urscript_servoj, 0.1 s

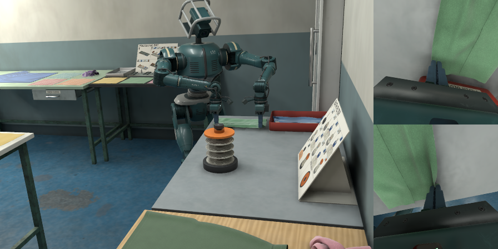R joints 85 20 -100 90 84 -79 11, 468 -50 19, 3 -2 -100, 86 -50 3, 2. L joints 86 22 -101 61 93 -75 -82, 593 157 21, 4 -2 -100, -86 51 -5, 2. Torso joints 323. Base. Camera 2468 -714 712, -92 23 -31, 26 96 -6
servoj([1.4880, 0.3473, -1.7482, 1.5673, 1.4584, -1.3750, 0.1999]) # right
rq_move(250) # right
servoj([1.5038, 0.3907, -1.7665, 1.0628, 1.6179, -1.3003, -1.4330]) # left
rq_move(250) # left
set_torso([0.323])
set_base([0.000, 0.000, 0.0000])

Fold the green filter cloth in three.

servoj([1.5337, 0.3315, -1.7741, 1.6307, 1.4229, -1.3892, 0.2840]) # right
rq_move(248) # right
servoj([1.5243, 0.4755, -1.7577, 1.2022, 1.5884, -1.2501, -1.3726]) # left
rq_move(248) # left
set_torso([0.326])
set_base([0.000, 0.000, -0.0001])
